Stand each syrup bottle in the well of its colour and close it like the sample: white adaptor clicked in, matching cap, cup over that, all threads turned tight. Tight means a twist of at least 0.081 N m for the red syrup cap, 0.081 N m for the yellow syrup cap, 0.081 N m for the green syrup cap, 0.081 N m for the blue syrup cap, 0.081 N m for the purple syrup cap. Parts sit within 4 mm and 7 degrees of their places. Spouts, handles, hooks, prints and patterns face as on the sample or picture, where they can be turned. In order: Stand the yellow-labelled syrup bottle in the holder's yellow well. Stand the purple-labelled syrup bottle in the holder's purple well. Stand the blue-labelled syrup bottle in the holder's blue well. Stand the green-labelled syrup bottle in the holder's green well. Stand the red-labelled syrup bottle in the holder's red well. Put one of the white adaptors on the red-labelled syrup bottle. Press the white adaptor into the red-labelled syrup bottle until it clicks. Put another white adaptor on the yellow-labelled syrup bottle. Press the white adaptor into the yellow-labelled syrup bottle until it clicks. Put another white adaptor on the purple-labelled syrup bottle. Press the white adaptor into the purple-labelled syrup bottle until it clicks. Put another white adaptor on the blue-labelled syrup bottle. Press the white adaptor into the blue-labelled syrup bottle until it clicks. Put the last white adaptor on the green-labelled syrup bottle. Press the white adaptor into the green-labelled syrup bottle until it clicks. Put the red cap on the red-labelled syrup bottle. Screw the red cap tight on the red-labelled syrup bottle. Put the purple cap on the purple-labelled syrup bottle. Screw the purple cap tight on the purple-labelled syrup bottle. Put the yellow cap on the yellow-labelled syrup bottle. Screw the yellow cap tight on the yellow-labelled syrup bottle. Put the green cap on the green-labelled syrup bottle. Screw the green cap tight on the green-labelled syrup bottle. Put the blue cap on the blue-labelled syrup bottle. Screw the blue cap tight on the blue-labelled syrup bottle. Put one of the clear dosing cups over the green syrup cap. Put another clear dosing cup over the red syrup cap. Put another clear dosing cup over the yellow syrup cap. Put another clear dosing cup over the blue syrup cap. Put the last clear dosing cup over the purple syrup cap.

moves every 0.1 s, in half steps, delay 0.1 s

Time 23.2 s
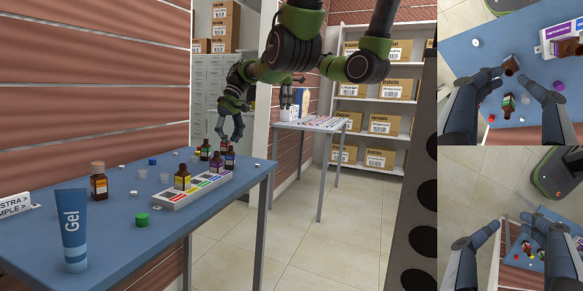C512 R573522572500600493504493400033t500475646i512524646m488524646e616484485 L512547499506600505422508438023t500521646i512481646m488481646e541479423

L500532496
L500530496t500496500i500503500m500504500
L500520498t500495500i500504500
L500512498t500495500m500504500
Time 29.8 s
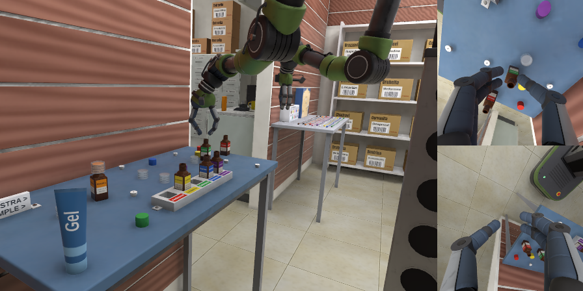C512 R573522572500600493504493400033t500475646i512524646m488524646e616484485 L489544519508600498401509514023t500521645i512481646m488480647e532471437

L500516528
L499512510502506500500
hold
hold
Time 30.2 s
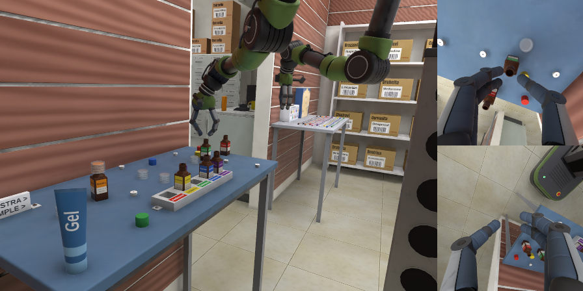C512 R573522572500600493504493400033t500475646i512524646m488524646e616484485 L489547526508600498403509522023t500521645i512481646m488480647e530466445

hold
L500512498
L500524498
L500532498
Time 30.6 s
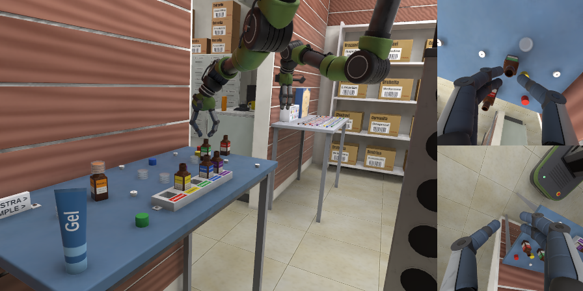C512 R573522572500600493504493400033t500475646i512524646m488524646e616484485 L489548526508600498403508522023t500521645i512481646m488480647e530466445

L500528496t500496500i500503500m500505500
L500522496t500495500i500504500m500506500
L502512496
Lt500495500i500504500m500506499
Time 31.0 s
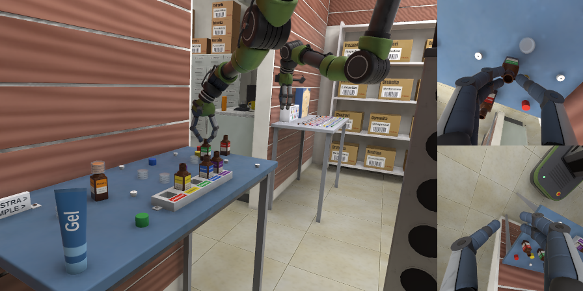C512 R573522572500600493504493400033t500475646i512524646m488524646e616484485 L489553526508600498403508523017t500517645i512483646m488484647e529464447

Li500504500
L500500496t500499500i500499500m500501500
Lt500489495i500508497m500508497
Lt500479489i500515493m500516493
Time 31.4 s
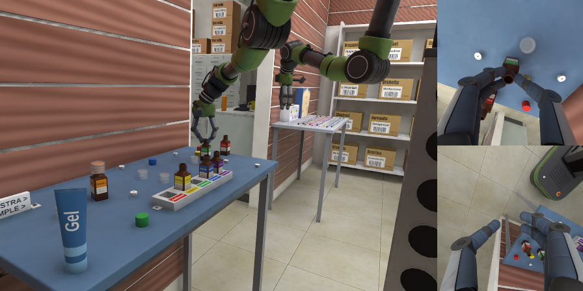C512 R573522572500600493504493400033t500475646i512524646m488524646e616484485 L489554526508600498403508523012t500515646i512485646m488487647e529464447

Lt500476487i500519492m500519491
Lt500479488m500519491
L500488496t500478488i500521491m500520491
L500472496t500477487i500522490m500521490
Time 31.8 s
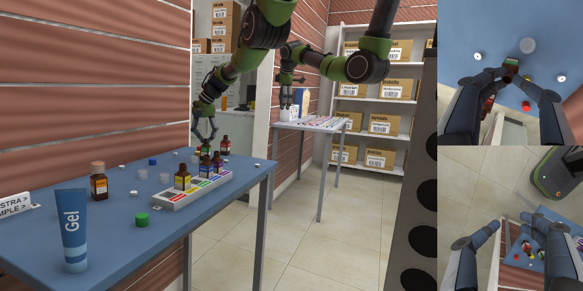C512 R573522572500600493504493400033t500475646i512524646m488524646e616484485 L489554526508600498403508523006t500511643i512486646m488489646e529464447

L499450488500502500500t500477487i500524488
L498430472500504500500t500482491i500520491m500515493
L498418446500506500500t500484492i500518492m500513494
L496418417500506500500t500482491i500520491m500515493
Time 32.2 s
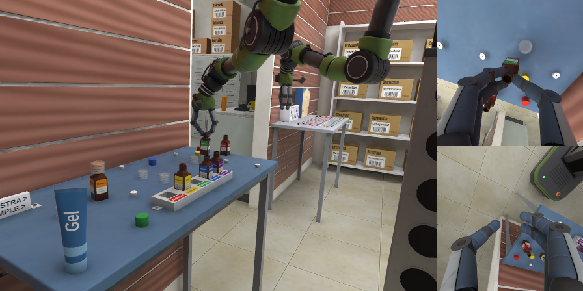C512 R573522572500600493504493400033t500475646i512524646m488524646e616484485 L489545524508600498403508524006t500511643i512486646m488490645e530468443

L496428395500506500500t500479489i500522490m500517492
L495442381500506500500t500478488i500523489m500518491
L494454373500506500500
L494460371498506500500
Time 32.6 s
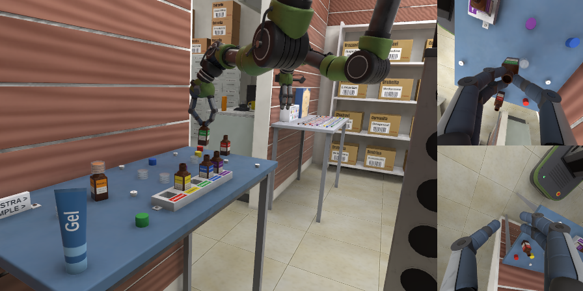C512 R573522572500600493504493400033t500475646i512524646m488524646e616484485 L488534507508600498404508527006t500511643i512486646m488491645e535478425

L494462371498506500500
L494462371498506500500
L494462371500506500500
L494462371500506500500
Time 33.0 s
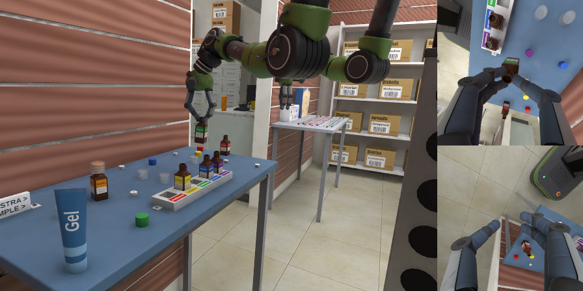C512 R573522572500600493504493400033t500475646i512524646m488524646e616484485 L487527484508600498405508531006t500511643i512486646m488491645e540483407

L494466373500506500500
L493474377498506500500
L495494387498506500500t500479489i500524488m500517492
L495520403
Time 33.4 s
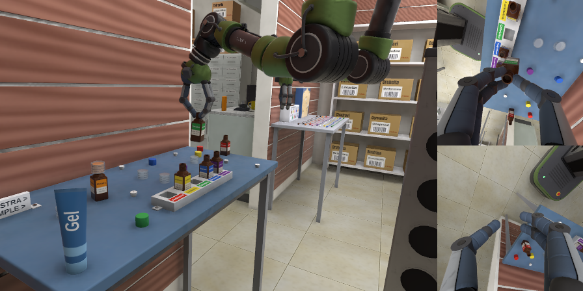C512 R573522572500600493504493400033t500475646i512524646m488524646e616484485 L486522463508600498406508534006t500511643i512486646m488491645e548485393

L498550422500506500500
L499578440
L499592458500506500500
L500590476500506500500
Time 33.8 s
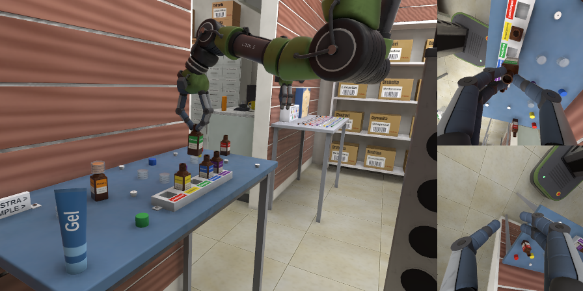C512 R573522572500600493504493400033t500475646i512524646m488524646e616484485 L485531450508600497407508537006t500511643i512486646m488491645e556485384

L501576488
L500556494500504502500
L500534496
L502516498
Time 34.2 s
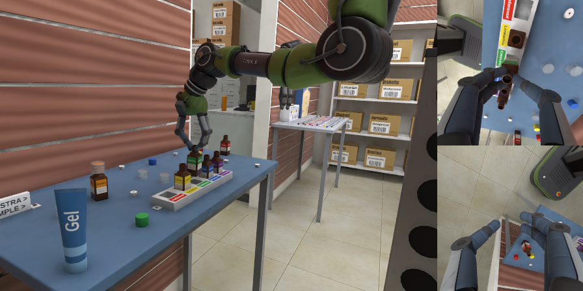C512 R573522572500600493504493400033t500475646i512524646m488524646e616484485 L485544448508600497409508540006t500511643i512486646m488491645e558484382

L502504498
hold
hold
hold
L500500500498506498500
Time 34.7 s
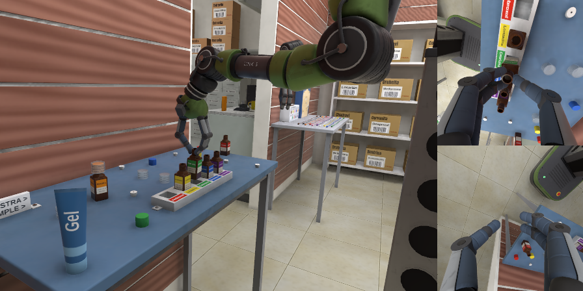C512 R573522572500600493504493400033t500475646i512524646m488524646e616484485 L485545448507600497409508540006t500511643i512486646m488491645e559484382

L500502500498510496500
L502506502496514494500
L502508502496512494500
L502516500498508496500t500480490i500525487
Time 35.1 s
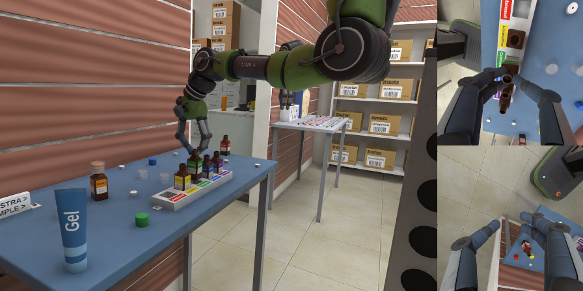C512 R573522572500600493504493400033t500475646i512524646m488524646e616484485 L485546448510599495411511545006t500511643i512486646m488491645e558484383

L502524498
L502530498
L502528498
L500522498
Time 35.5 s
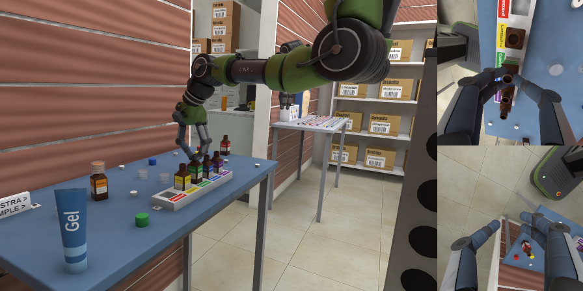C512 R573522572500600493504493400033t500475646i512524646m488524646e616484485 L485551448511599494413512547006t500511643i512486645m488491645e557485383

L500514498
L500508498
hold
hold
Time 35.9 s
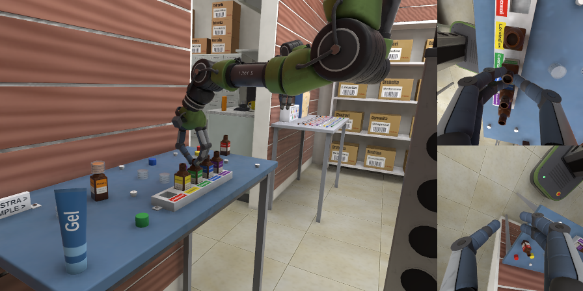C512 R573522572500600493504493400033t500475646i512524646m488524646e616484485 L485553448511599494413512547006t500511643i512486645m488491645e557485384

Lt500484493i500519491m500512494
L500498498t500495498i500507498m500504499
L500496498t500501500i500499500m500499500
L500494498t500502500i500498500m500498500
L502482502500504500500t500502500i500497500m500498500
L503466508500508500500t500503499i500497499m500497499
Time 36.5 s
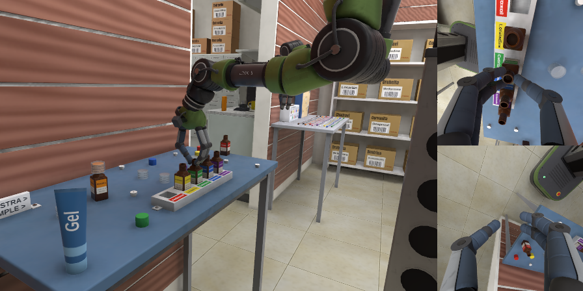C512 R573522572500600493504493400033t500475646i512524646m488524646e616484485 L485553448511599494413512547011t500514644i512484646m488488646e557485384

L510458531500512502500i500497499
L516460557502514502500
L523472590502514502500t500502501i500499501m500496501
L526480612502514500500t500503502m500495501
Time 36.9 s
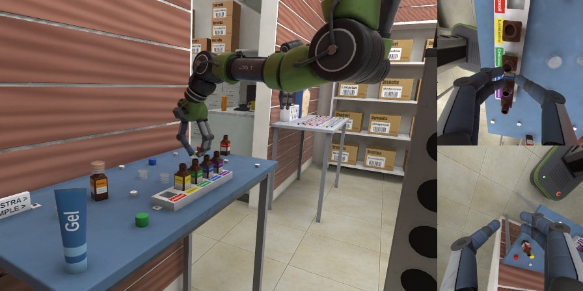C512 R573522572500600493504493400033t500475646i512524646m488524646e616484485 L486547452510599494415511552016t500516643i512481645m488486645e555485384

L530490627500516500500t500503502i500499501
L532494631500516500500t500503501
L534496631502516500500
L534496631502516500500
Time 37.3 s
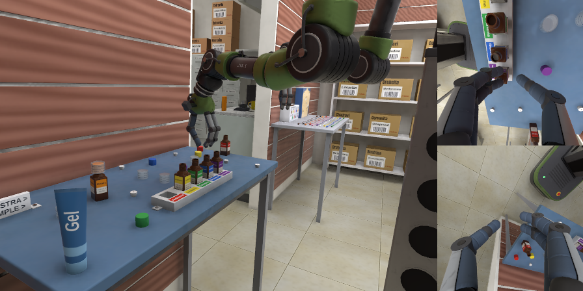C512 R573522572500600493504493400033t500475646i512524646m488524646e616484485 L491545473508599493421511560022t500519645i512481646m488481646e547485394

L534498631502516500500
L532498631502516500500
L532498631504516500500m500499500
L532496631504516500500
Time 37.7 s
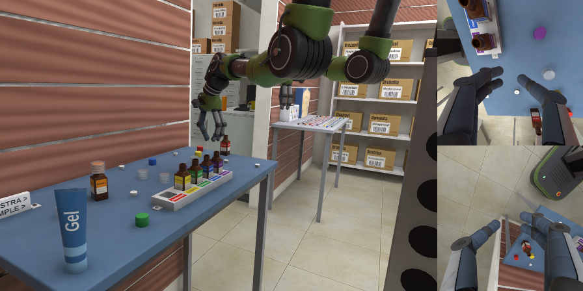C512 R573522572500600493504493400033t500475646i512524646m488524646e616484485 L496545496507599492427511567023t500521645i512480646m488481646e541483410

L532496631502514500500
L532496631502514502500
L532496629502516502500
L531496623504516500500
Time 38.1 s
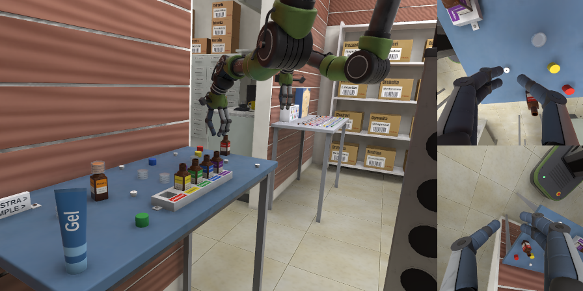C512 R573522572500600493504493400033t500475646i512524646m488524646e616484485 L502545519506600492433510573024t500521645i512480646m488480646e537476429

L528496608504516500500
L523496590502514500500
L517498565502512500500
L511498545502508500500
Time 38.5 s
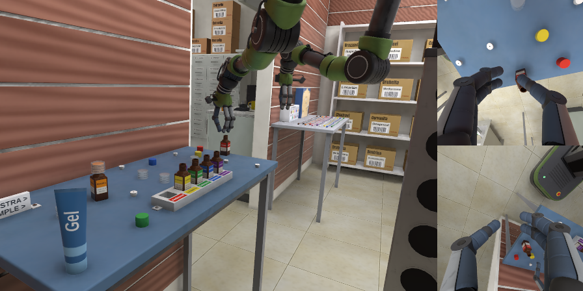C512 R573522572500600493504493400033t500475646i512524646m488524646e616484485 L507545539505600493440509580024t500521645i512480646m488480646e535465448

L506498523
hold
hold
hold
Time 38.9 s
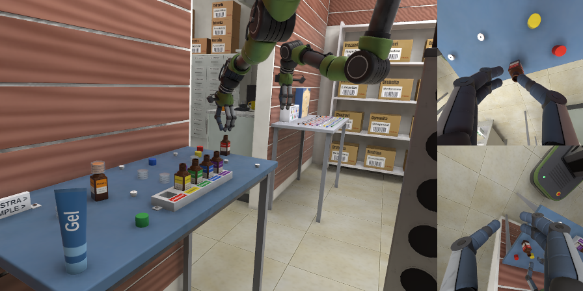C512 R573522572500600493504493400033t500475646i512524646m488524646e616484485 L508545546505600493443509582024t500521645i512480646m488480646e534458455

hold
L500498496
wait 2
Re498506504 L500496496e500508500
R500496496e498512504 Le500516496
Re496518506 Le500526494
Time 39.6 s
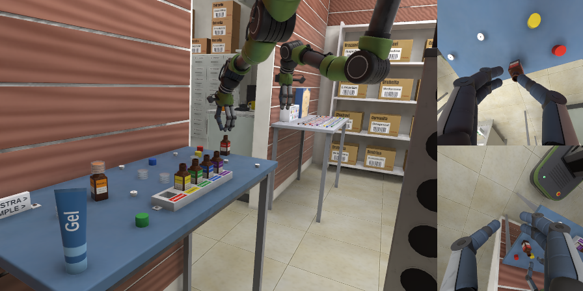C512 R573522572500600493504493400033t500475646i512524646m488524646e616484485 L508544546505600493443508582024t500521645i512480646m488480646e534459455

Re495522508 Le500530494
Re493526510 Le501536492
Re493532512 Le501540492
Re493534514 L500496498e501544492
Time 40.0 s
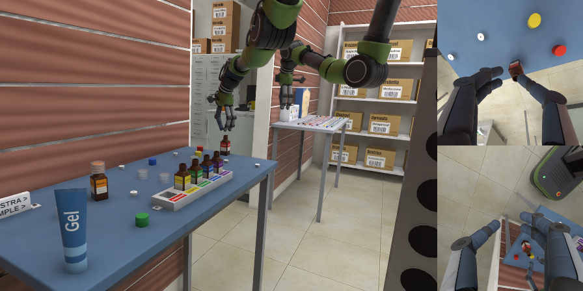C512 R573522572500600493504493400033t500475646i512524646m488524646e616488486 L508544546505600493443508582024t500521645i512480646m488480646e535464453

Re491538515 Le500548494
Re491540515 Le500550494
R500496498e489544517 Le500552494
Re489546519 Le500554496
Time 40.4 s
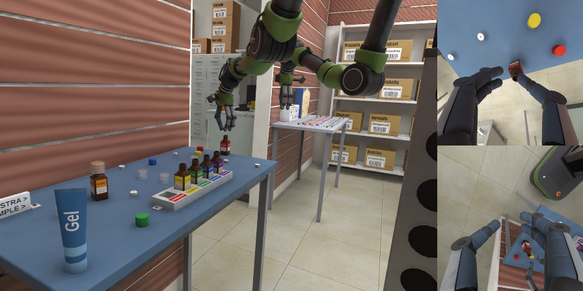C512 R573522572500600493504493400033t500475646i512524646m488524646e615494488 L508544546505600493443508582024t500521645i512480646m488480646e535473451

Re486548521 Le500554498
Re486548523 Le500554500
Re486546523 Le500552502
Re486546523 Le498550502
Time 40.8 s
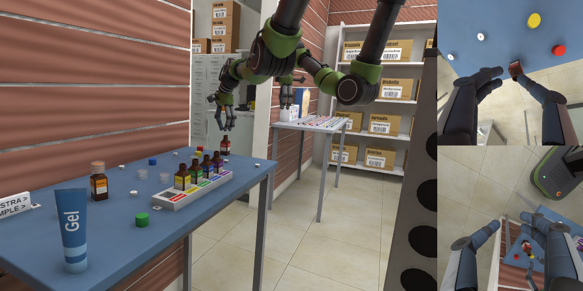C512 R573522572500600493504493400033t500475646i512524646m488524646e613503491 L508544546505600493443508582024t500521645i512480646m488480646e535483450

Re484544525 Le498548504
Re484544525 Le498548504
Re484544527 Le498546506
Re484542527 Le497546508
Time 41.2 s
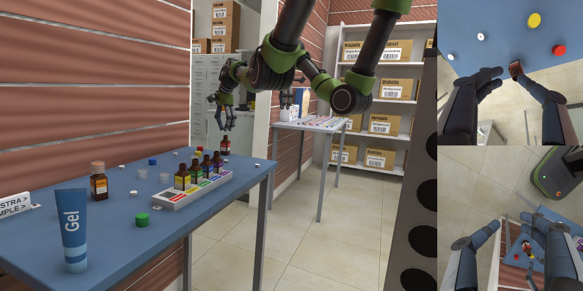C512 R573522572500600493504493400033t500475646i512524646m488524646e611510494 L508544546505600493443508582024t500521645i512480646m488480646e535492450

Re484542529 Le497544508
Re482540529 Le497544510
Re482540529 Le497544510
Re482538531 Le497542510
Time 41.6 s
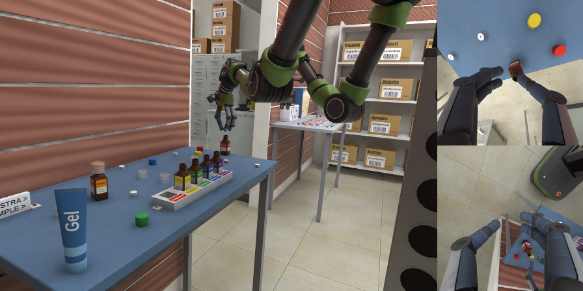C512 R573522572500600493504493400033t500475646i512524646m488524646e608518499 L508544546505600493443508582024t500521645i512480646m488480646e535500451

Re482538531 Le497540512
Re484534529 L500500496e497536512
R500500496e486528523 Le497530510
Re489522519 Le497524508
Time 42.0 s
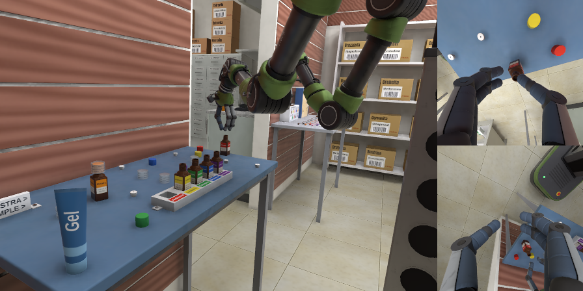C512 R573522572500600493504493400033t500475646i512524646m488524646e605524504 L508544546505600493443508582024t500521645i512480646m488480646e535508453

Re491518515 Le497518508
Re491514513 Le497514508
hold
R500500498e495508508 Le498506504
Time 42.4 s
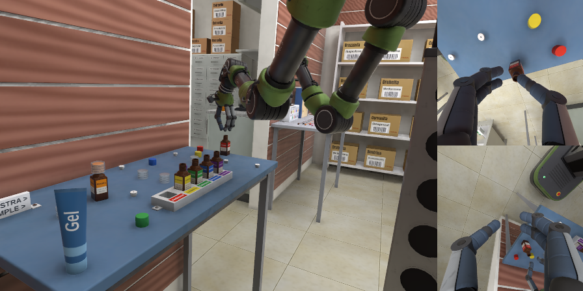C512 R573522572500600493504493400033t500475646i512524646m488524646e604528507 L508544546505600493443508582024t500521645i512480646m488480646e534512454

hold
hold
hold
hold
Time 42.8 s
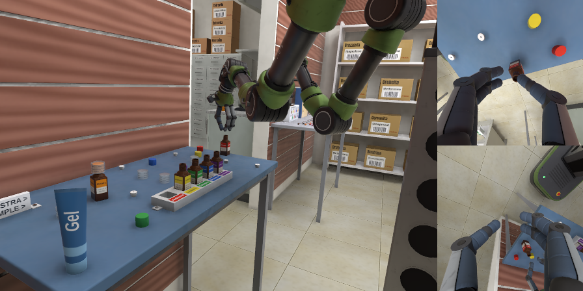C512 R573522572500600493504493400033t500475646i512524646m488524646e603529508 L508544546505600493443508582024t500521645i512480646m488480646e534513454

L503498508500490500500
L505496518500480500500
L506500525500468500500
L504508522500456500500
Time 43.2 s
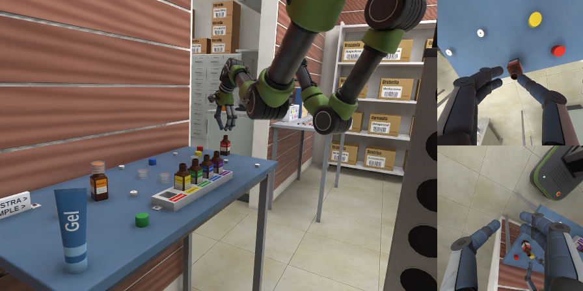C512 R573522572500600493504493400033t500475646i512524646m488524646e603529508 L509544547505600493439509579024t500521645i512480646m488480646e535511456

L503510514500428500500
L502506506500400500500
L502500498500378502500
L500498498502376502500
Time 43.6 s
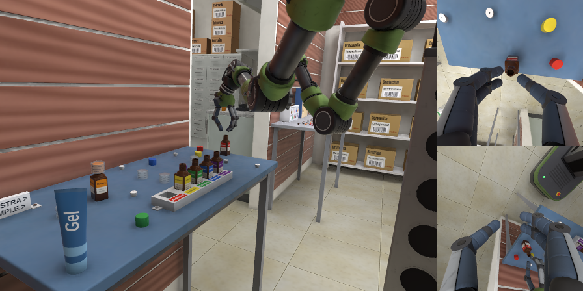C512 R573522572500600493504493400033t500475646i512524646m488524646e603529508 L509546550508600496410509542024t500521645i512480646m488480646e536506461

L500504498502406502500
L498510498500446502500
L500510498
L500504498500494500500
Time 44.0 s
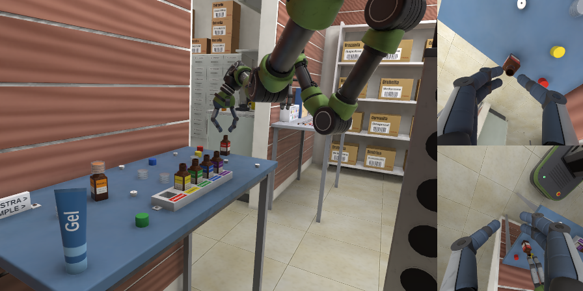C512 R573522572500600493504493400033t500475646i512524646m488524646e603529508 L509547551508600501401508492024t500521645i512480646m488480646e536500466

hold
hold
L500512498
L500524498
L500532498
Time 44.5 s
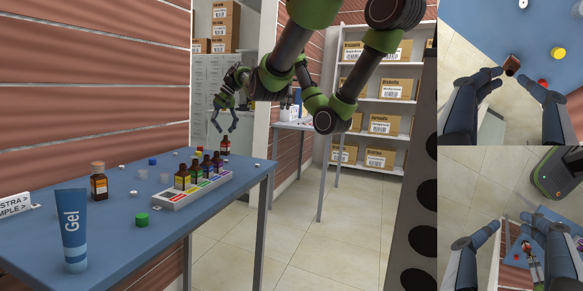C512 R573522572500600493504493400033t500475646i512524646m488524646e603529508 L509548551508600501401508491024t500521645i512480646m488480646e536499467

L500530498t500497500i500503500m500503500
L500520498t500496500i500504500m500504500
L500512498
Lt500496500i500504500m500504500
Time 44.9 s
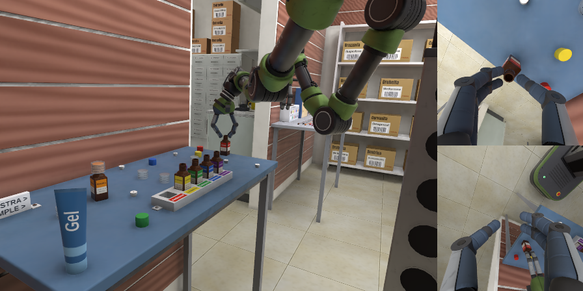C512 R573522572500600493504493400033t500475646i512524646m488524646e603529508 L509553551508600500401508491020t500519645i512482646m488482646e536499467

Lt500496500i500504500m500504500
Lt500496500i500504500m500504500
Lt500496499i500503499m500502499
L500500496t500488494i500509496m500508496
